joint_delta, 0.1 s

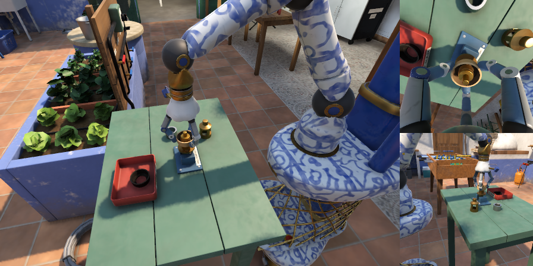R joints 34 25 39 97 -17 64 -164, 517 -32 918, 0 1 -100, -99 10 0, 50, tips 0 -33 146, 28 16 146, -28 16 146. Torso joints 429. Base. Camera 572 439 1359, -16 -73 -67, -97 23 -2

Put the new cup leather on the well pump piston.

R496511494517490472508486t500515495i482490493m518488493 B500500500
